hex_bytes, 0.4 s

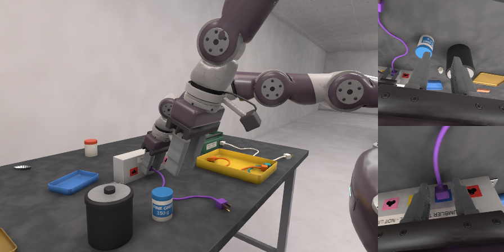R -115 283 731, -31 92 23, -60 0 -80, 40. L -10 154 425, -26 94 21, -60 1 -80, 36. Base. Camera 321, 1 19 98, 100 -3 0

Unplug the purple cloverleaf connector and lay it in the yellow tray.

80D7FF8258008008009398008008008008008009CC800800800
